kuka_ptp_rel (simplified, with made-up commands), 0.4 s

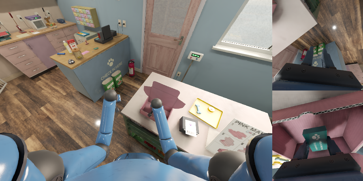R joints -12 3 109 -17 -95 41, 513 -188 923, 34 -22 -91, 54 84 -1, 59. L joints -10 9 121 -9 -106 17, 526 171 1021, 41 8 -91, -19 98 -1, 30. Torso joints 737. Base. Head 0 50. Camera 108 0 1658, 64 0 -77, 0 -100 0

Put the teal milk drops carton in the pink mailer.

R: PTP_REL {A1 0.26, A2 -1.18, A3 -4.54, A4 0.55, A5 5.53, A6 1.05}
R: GRIP(72.0)
